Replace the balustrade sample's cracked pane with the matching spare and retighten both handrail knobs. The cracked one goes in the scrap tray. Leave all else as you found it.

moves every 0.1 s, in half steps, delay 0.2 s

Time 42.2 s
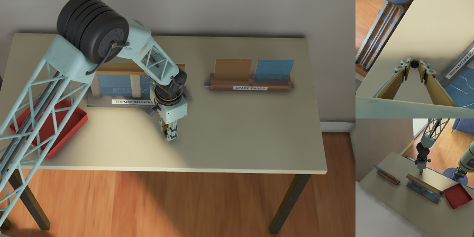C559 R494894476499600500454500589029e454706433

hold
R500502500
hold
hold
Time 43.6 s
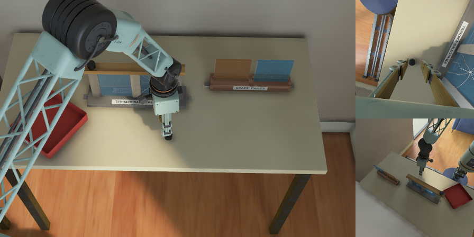C559 R490880479500600501487499599049e447696430

R430418542499562502500
R430418542501562503500
R429420544500562504500
R430424542500562504500
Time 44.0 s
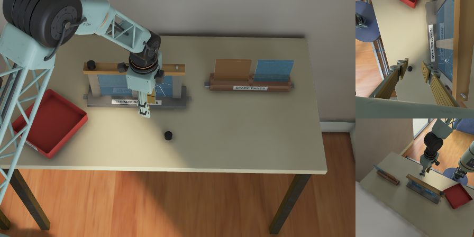C559 R475861488502600500535499594049e430685428

R428432546500562504500
R425446548498560504500
R421454553499560502500
R419470557501560503500
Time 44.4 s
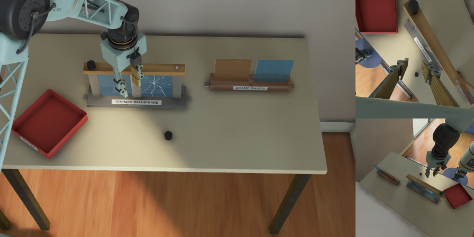C559 R459845497501600500574499567049e417676425

R418480559501558503500
R417490562501558503500
R415498562501556503500
R430500551501546503500
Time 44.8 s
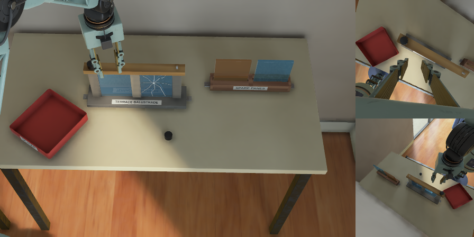C559 R442837509501600500596499528049e405674428

R449502539503534503500
R474504521503520503500
R491502507
hold
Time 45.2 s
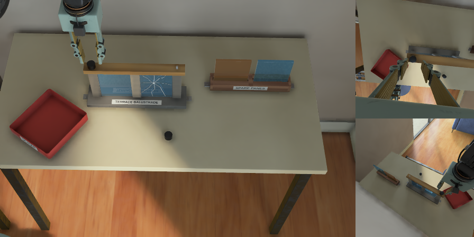C559 R427837520501600499600499492049e398677434

hold
R503520499
R503540499
R502548501
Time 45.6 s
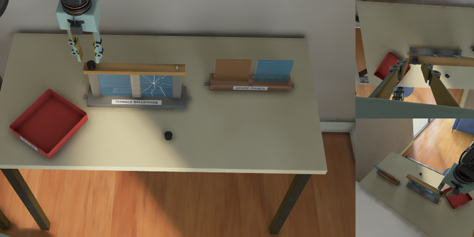C559 R426837521500600500599500489049e397677434

R500540500
R500524500
hold
hold
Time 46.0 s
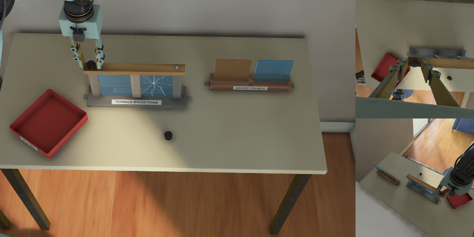C559 R426846521500600500599500489049e399681439

R500500500500500500470
hold
hold
hold
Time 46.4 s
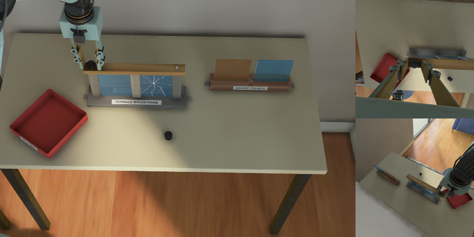C559 R426847521500600500599500489049e399681439

hold
hold
hold
hold
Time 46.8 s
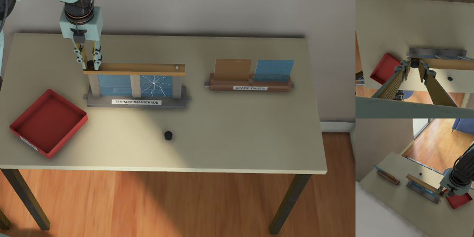C559 R426847521500600500599500489029e399681439

hold
hold
R500500500500466500500
R500500500500430500500
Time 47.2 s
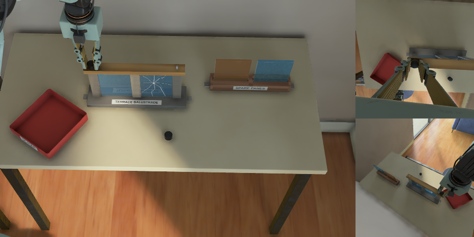C559 R426847521500600500599500489028e399681439

R500500500500418500500
R500498500500420500500
R500498500500420500500
R500498500500418500500
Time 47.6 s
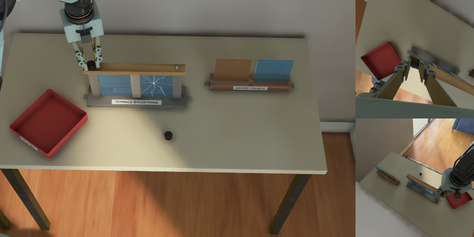C559 R426847521500600500593500538028e399681439

R500498500500418500500
R500498500500420500500
R500498500500420500500
R500498500500420500500
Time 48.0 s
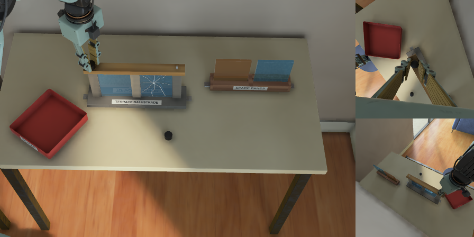C559 R426847521500600500553500585028e399681439

R500498500500420500500
R500498500500420500500
R500498500500418500500
R500498500500418500500
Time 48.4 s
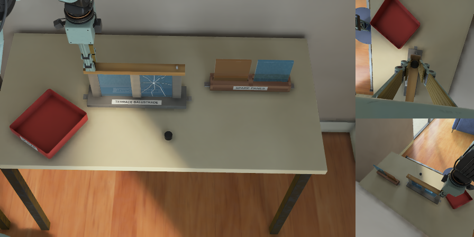C559 R426847521500600500495500600028e399681439

R500498500500420500500
R500498500500420500500
R500498500500420500500
R500498500500420500500
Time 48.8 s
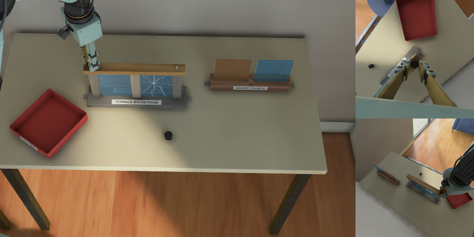C559 R426847521500600500437500578028e399681439

R500498500500418500500
R500498500500418500500
R500498500500420500500
R500498500500420500500
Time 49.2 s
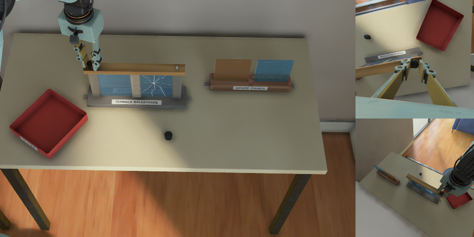C559 R426847521500600500404500527028e399681439

R500498500500420500500
R500498500500420500500
R500498500500418500500
R500498500500418500500
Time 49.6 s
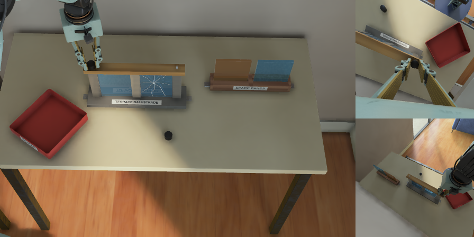C559 R426847521500600500406500466028e399681439

R500498500500420500500
R500498500500420500500
R500498500500420500500
R500498500500418500500
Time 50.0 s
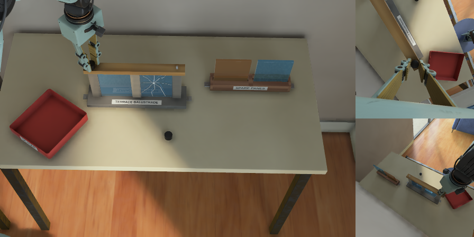C559 R426847521500600500443500418028e399681439

R500498500500418500500
R500498500500420500500
R500498500500420500500
R500498500500420500500
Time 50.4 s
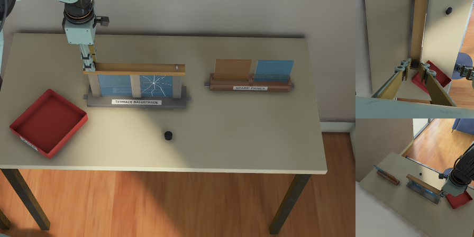C559 R426847521500600500502500400028e399681439

R500498500500420500500
R500498500500418500500
R500498500500418500500
R500498500500430500500
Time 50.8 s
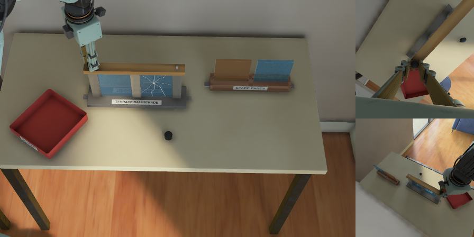C559 R426847521500600500559500420028e399681439

R500498500500460500500
hold
hold
hold
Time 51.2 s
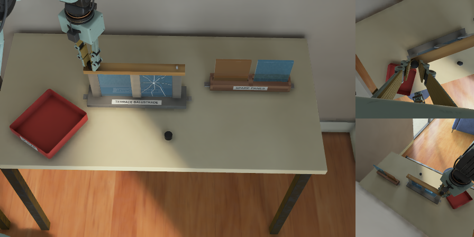C559 R426847521500600500587500450028e399681439

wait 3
R500496500
hold
hold
R500496500500500500510
R500496500500500500509
hold
hold
R500502500500510500500
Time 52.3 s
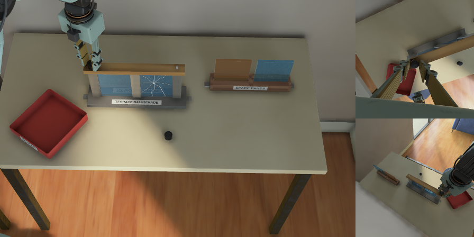C559 R426846521500600500587500450039e399681439

R500502500500542500500
R500500500500570500500
R500500500500580500500
R500500500500580500500
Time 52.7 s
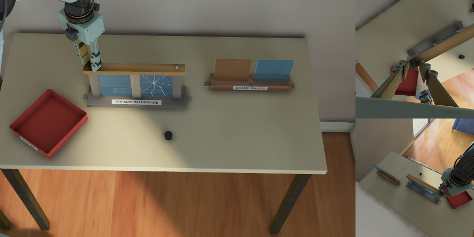C559 R426846521500600500574500433038e399681439

R500500500500580500500
R500500500500582500500
R498500499500582500500
R498500499500580500500
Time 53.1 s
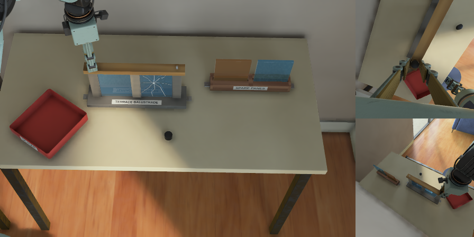C559 R426846521500600500521500402038e399681439

R500500500500580500500
R500500500500580500500
R500500500500580500500
R500500500500582500500
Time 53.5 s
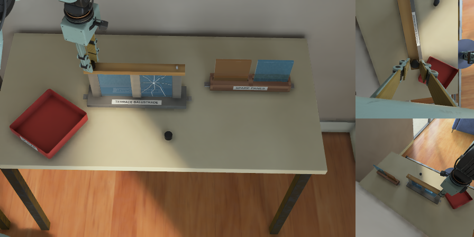C559 R426846521500600500461500408038e399681439

R500500500500582500500
R500500500500580500500
R500500500500580500500
R500500500500580500500
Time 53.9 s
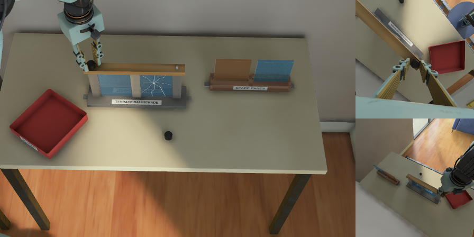C559 R426846521500600500414501448038e399681439

R500500500499580502500
R500500500499580502500
R500500500500582500500
R500500500500582500500
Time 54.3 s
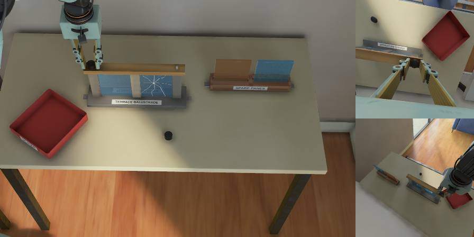C559 R426846521500600500400500507038e399681439

R500500500500580500500
R500500500500580500500
R500500500500580500500
R500500500500580500500
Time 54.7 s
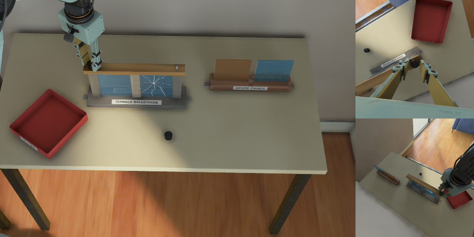C559 R426846521500600500423500564038e399681439

R500500500500582500500
R500500500500582500500
R500500500500580500500
R500500500500580500500
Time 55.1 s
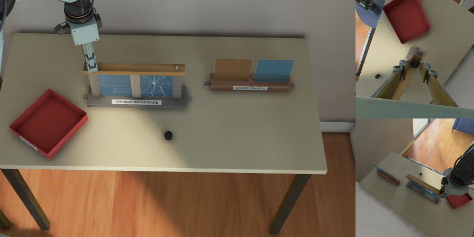C559 R426846521500600500475500597038e399681439

R500500500500580500500
R500500500500580500500
R500500500500580500500
R500500500500580500500
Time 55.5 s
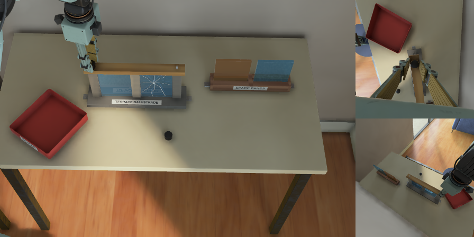C559 R426846521500600500536500593038e399681439

R500500500500582500500
R500500500500582500500
R500500500500580500500
R500500500500580500500
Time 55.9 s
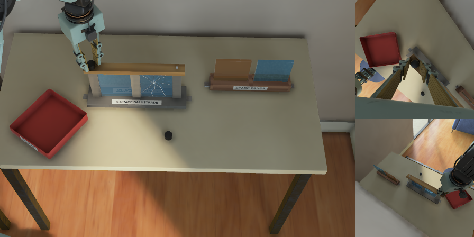C559 R426846521500600500584500555038e399681439

R500500500500580500500
R500500500500566500487
R500500500501534498500
hold
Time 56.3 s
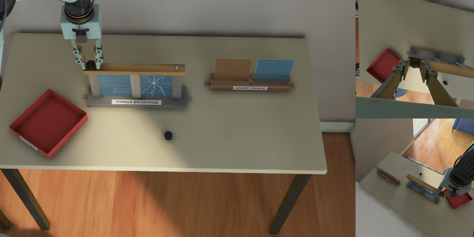C559 R426846521500600500600500498038e399681439

hold
R500498500
hold
R500498500500500500495
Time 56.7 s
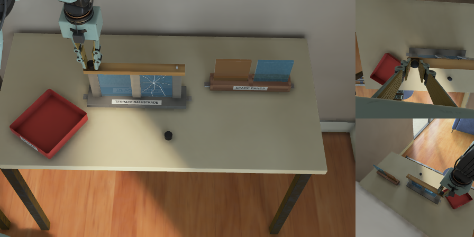C559 R426846521500600500599500489028e399681439

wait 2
R500498500500464500500
R500498500500430500500
R500498500500420500500
R500498500500420500500
R500498500500420500500
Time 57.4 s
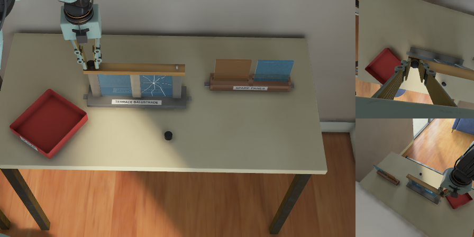C559 R426846521500600500599500515028e399681439

R500498500500420500500
R500498500500418500500
R500498500500418500500
R500498500500420500500
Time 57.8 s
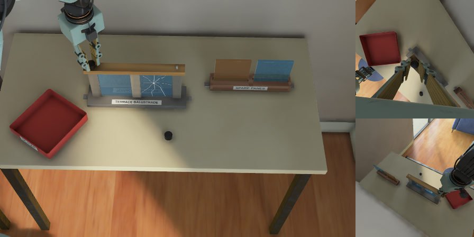C559 R426846521500600500572500570028e399681439

R500498500498420499500
R500498500498420499500
R500498500500420500500
R500498500500418500500
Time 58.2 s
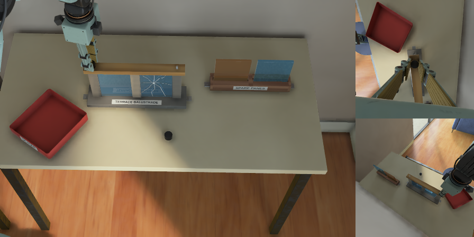C559 R426846521500600500518500598028e399681439

R500498500500418500500
R500498500500420500500
R500498500500420500500
R500498500500418500500
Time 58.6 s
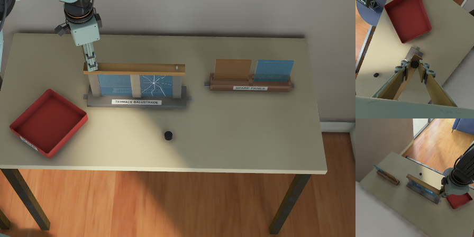C559 R426846521500600500457500590028e399681439

R500498500500418500500
R500498500500420500500
R500498500500420500500
R500498500500420500500
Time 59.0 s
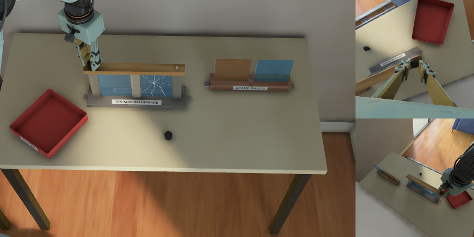C559 R426846521500600500412500548028e399681439

R500498500500420500500
R500498500500420500500
R500498500500418500500
R500498500500418500500
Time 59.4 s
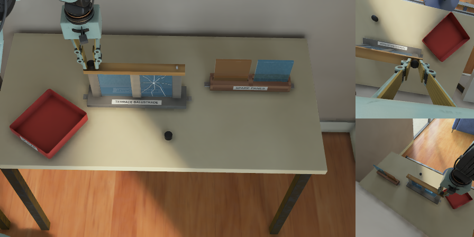C559 R426846521500600500401500489028e399681439

R500498500500420500500
R500498500500420500500
R500498500500418500500
R500498500500418500500
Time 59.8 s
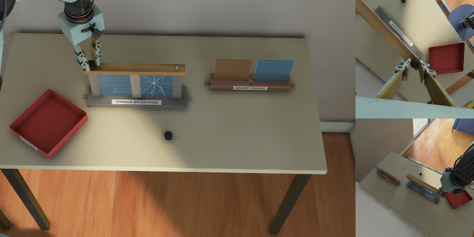C559 R426846521500600500426500433028e399681439

R500498500500420500500
R500498500500420500500
R500498500500420500500
R500498500500420500500
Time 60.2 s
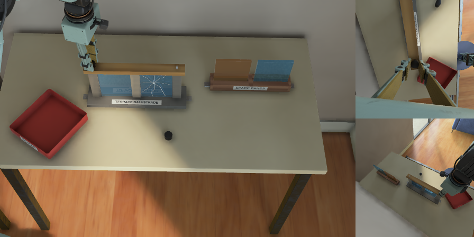C559 R426846521500600500479500402028e399681439

R500496500500418500500
R500496500500418500500
R500494500500420500500
R500494500500420500500
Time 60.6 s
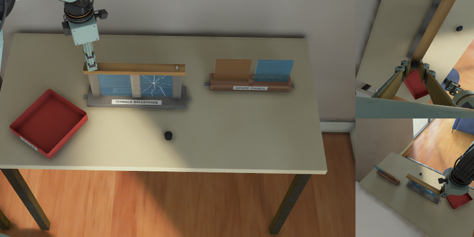C559 R426846521500600500540500408028e399681439

R500492500500430500500
R500492500500460500500
hold
hold
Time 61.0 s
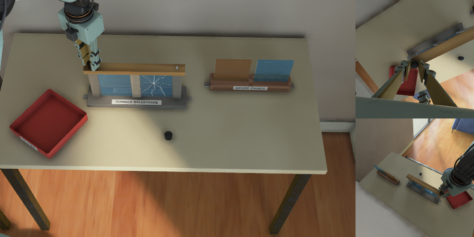C559 R426846521500600500584500445028e399681439

R500500500500500500500
hold
hold
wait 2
R500500500500500500510
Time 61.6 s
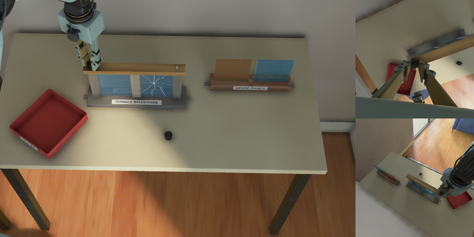C559 R426846521500600500587500450028e399681439

hold
hold
hold
R500498500500520500500
R500496500500552500500
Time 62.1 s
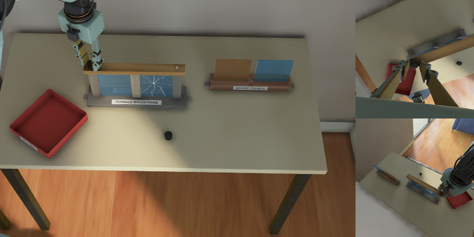C559 R426846521500600500587500450038e399681439

R500494500500574500500
R500496500500580500500
R500500500500580500500
R500502500500580500500
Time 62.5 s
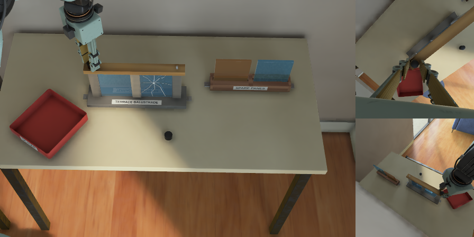C559 R426845521500600500559500419038e399681439

R500500500500582500500
R500500500500582500500
R500500500500580500500
R500500500500580500500
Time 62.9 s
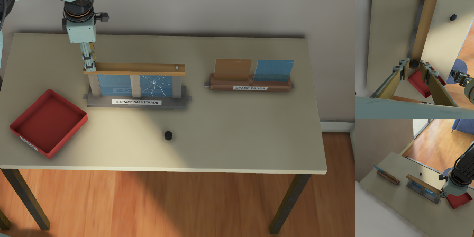C559 R426845521500600500501500400038e399681439

R500500500500580500500
R500500500500580500500
R500502500500580500500
R500500500500582500500
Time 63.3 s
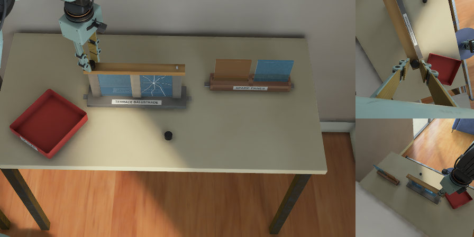C559 R426845521500600500443500418038e399681439

R500500500500582500500
R500500500500580500500
R500500500500580500500
R500500500500580500500
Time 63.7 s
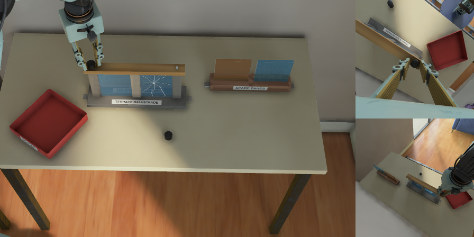C559 R426846521500600500406500467038e399681439

R500500500500580500500
R500500500500582500500
R500500500500582500500
R500500500500580500500
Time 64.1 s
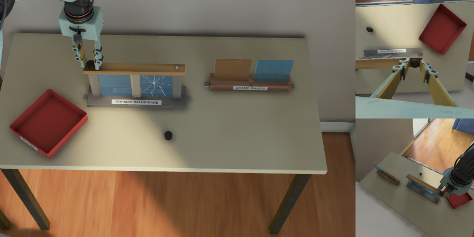C559 R426846521500600500404500527038e399681439

R498500499500580500500
R500502500500580500500
R500500500500580500500
R500500500500580500500
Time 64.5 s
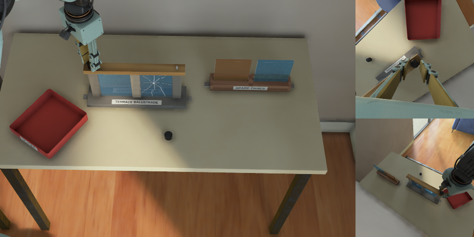C559 R426846521500600500438500578038e399680439

R500500500500580500500
R500502500500580500500
R500502500500582500500
R500500500500582500500
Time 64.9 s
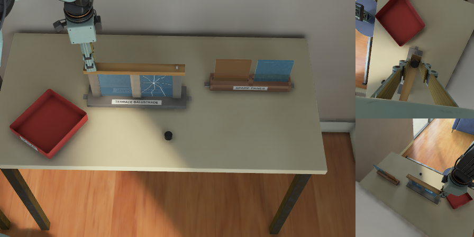C559 R426846521500600500495500600038e399681439

R500500500500580500500
R500500500500580500500
R500500500500580500500
R500500500500580500500
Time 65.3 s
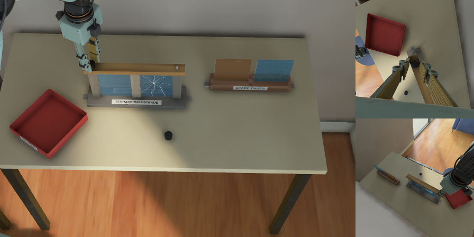C559 R426846521500600500554500584038e399681439

R500500500500580500500
R500500500500580500500
R500500500500582500500
R500500500500580500486
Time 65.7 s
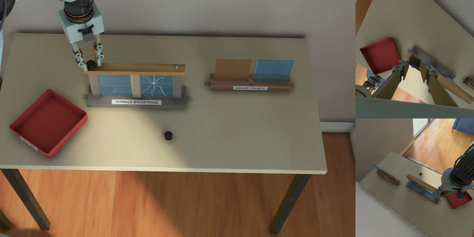C559 R426846521500600500593500537038e399681439

R500500500501556498500
R499500502501522498500
R499500502500504500500
R500500500
